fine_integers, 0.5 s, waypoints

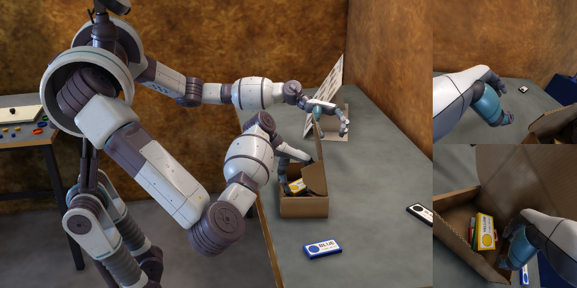R 625 -76 89, 1 -32 -95, 100 -3 2, 50, tips 22 22 153, 30 93 155, 5 93 154. L 813 179 150, -3 -82 -57, -98 15 -16, 53, tips 22 -21 153, 29 -95 154, 6 -95 155. Base. Camera 317 -1325 946, 3 88 -47, 99 -7 -7
62548,-7642,8852,20683,20070,-3147,5031,2170,2244,15299,2957,9326,15466,550,9305,15412,81302,17945,15018,14581,-18433,9362,5340,2158,-2112,15319,2935,-9492,15427,569,-9492,15460,0,0,0

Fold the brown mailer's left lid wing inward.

63053,-9687,2604,20661,20119,-2954,5042,2163,2201,15301,2908,9285,15432,550,9306,15408,81471,17828,15005,14607,-18375,9547,5288,2191,-2166,15314,2974,-9504,15491,571,-9464,15455,-5,-9,-2
